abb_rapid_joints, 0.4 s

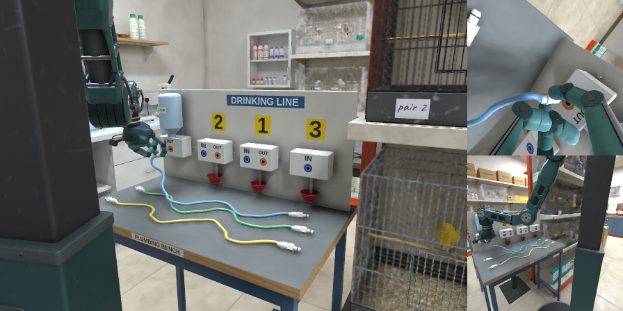R joints -22 20 82 -2 -100 42, 564 114 973, 64 -24 -73, 68 -25 68, 23, tips 0 30 107, 12 7 151, -13 8 151. Torso joints 845. Base. Camera -443 -371 1236, 95 21 -24, 21 -98 -2
MoveAbsJ [-21.6,20.1,81.7,-2.3,-99.5,41.8], vmax, fine, tool0;
g_MoveTo 22.6;
Set_thumb [0.0,29.8,106.7];
Set_index [12.1,7.0,150.8];
Set_middle [-13.1,7.5,151.2];
Set_torso [845.0];
Set_base [0.0,0.0,0.0];

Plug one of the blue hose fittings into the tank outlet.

MoveAbsJ [-19.7,21.1,82.7,-1.5,-102.1,40.4], vmax, fine, tool0;
g_MoveTo 7.8;
Set_thumb [0.0,29.7,106.7];
Set_index [-9.9,-5.4,135.7];
Set_middle [9.8,-5.4,135.7];
